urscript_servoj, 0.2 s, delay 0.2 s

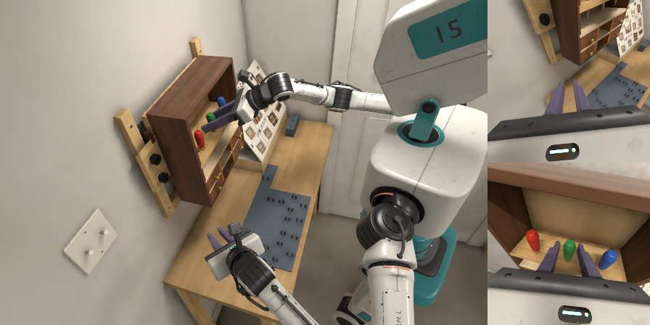R joints 85 -8 -55 77 32 -79 43, 620 172 457, 77 42 -48, 46 -89 -3, 44. L joints 107 120 -98 130 101 -44 -15, 416 408 309, 79 -30 -53, -36 -93 0, 22. Torso joints 395. Base. Camera 13 678 1040, 49 -51 -70, -79 -60 -11
servoj([1.4909, -0.1455, -0.9539, 1.3393, 0.5501, -1.3748, 0.7489]) # right
rq_move(167) # right
servoj([1.8685, 2.0979, -1.7053, 2.2726, 1.7555, -0.7678, -0.2594]) # left
rq_move(211) # left
set_torso([0.395])
set_base([0.000, 0.000, 0.0000])

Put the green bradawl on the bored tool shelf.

servoj([1.4955, -0.1290, -0.9415, 1.3971, 0.5589, -1.4227, 0.7619]) # right
set_base([0.000, 0.000, -0.0002])
